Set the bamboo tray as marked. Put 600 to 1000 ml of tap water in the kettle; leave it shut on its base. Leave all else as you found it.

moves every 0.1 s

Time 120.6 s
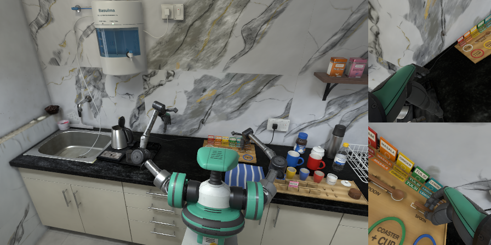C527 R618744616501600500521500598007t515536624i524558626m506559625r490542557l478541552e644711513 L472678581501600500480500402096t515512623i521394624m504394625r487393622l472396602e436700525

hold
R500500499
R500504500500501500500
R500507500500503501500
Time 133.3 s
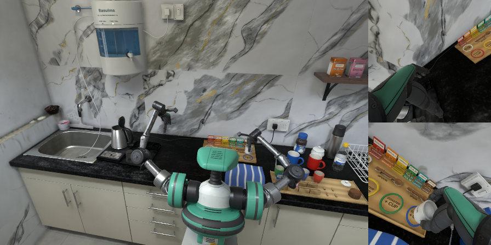C527 R620727592503599510522490597050t515512625i523577625m506578625r490542556l478542551e659712495 L472678581500600500480500402096t515512623i521394624m504394625r487393622l472396602e436700525

R450503527501496500500t502512499r500501500e475494534
R450504527501496500500e472495534
R450504528500496500500e469496533
R449504528500496500500e465494532
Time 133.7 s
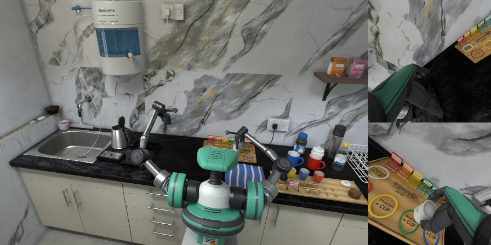C527 R600729603502599510517490598050t516512625i523577625m506578625r490543556l478542551e648710509 L472678581500600500480500402096t515512623i521394624m504394625r487393622l472396602e436700525

R450504528501496500500
R450504528501496500500
R450505527501496501500
R450504528501495500500
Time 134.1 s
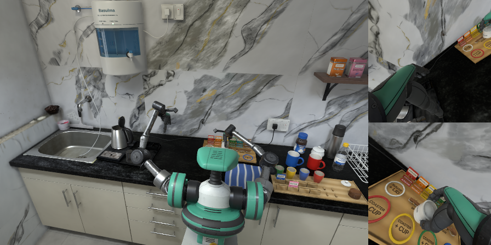C527 R580731615501599510511490599050t516512625i523577625m506578625r490543556l478542551e632709521 L472678581500600500480500402096t515512623i521394624m504394625r487393622l472396602e435700525

R450504528501496500500e451497521
R450504528501496500500e446496518
R452504527501496500500
R457504524501496500500
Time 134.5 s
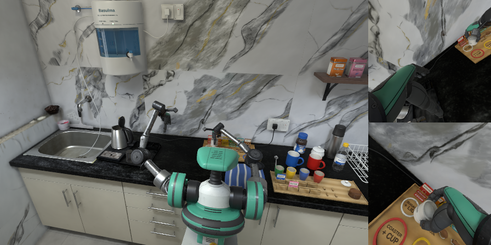C527 R560733626501599510505490599050t516512625i523577625m506578625r490543556l478542551e611708528 L472678581501600500480500402096t515512623i521394624m504394625r487393622l472396602e435700525

R468509518
R482513511501499500500
R494512505
R500507501
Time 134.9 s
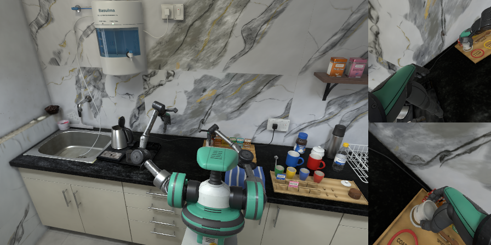C527 R553738630501599510504490599050t516512625i523577625m506578625r490543556l478542551e598710530 L472678581501600500480500402096t515512623i521394624m504394625r487393622l472396602e435700525

hold
hold
hold
R500502499500500501500
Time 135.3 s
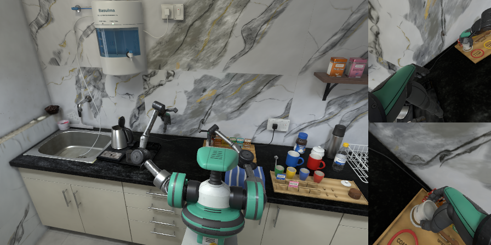C527 R553738630501599511504489599050t516512625i523577625m506578625r490543556l478542551e599711530 L472678581501600500480500402096t515512623i521394624m504394625r487393622l472396602e435700525

R500505499
R500506499
R500506499
hold
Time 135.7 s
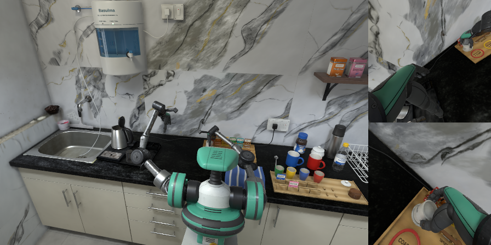C527 R553741630500599511504489599050t516512625i523577625m506578625r490543556l478542551e600712531 L472678581501600500480500402096t515512623i521394624m504394625r487393622l472396602e435700525

R500501499
hold
Rt500512498i500493499m500496498
hold
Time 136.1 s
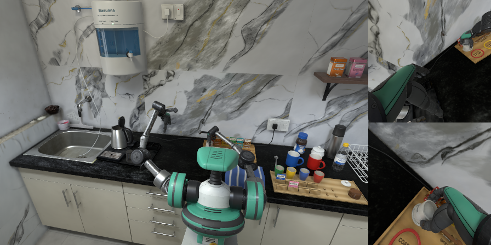C527 R553741630500599511504489599050t515512624i524577625m506578625r490543556l478542551e600712531 L472678581501600500480500402096t515512623i521394624m504394625r487393622l472396602e435700525

Rt500506500i500496500m500498500
Rt501500501i499500500m500500501
Rt501499501i499501500m500501501
Rt501499500i500502500m500502500
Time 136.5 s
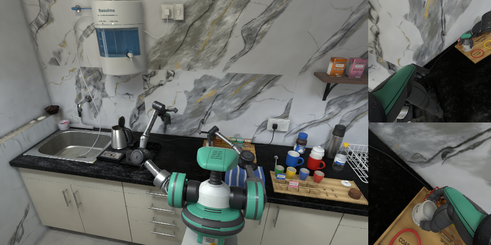C527 R553741630500599511504489599053t516510625i523578625m507579626r490543556l478542551e600712531 L472678581501600500480500402096t515512623i521394624m504394625r487393622l472396602e435700525

Rt500498500i500502500m500502500
Rt500497500i500503500m500503500
Rt500493500i500510500m500509500r500498503l500499503
Ri500510500m500509500r500497504
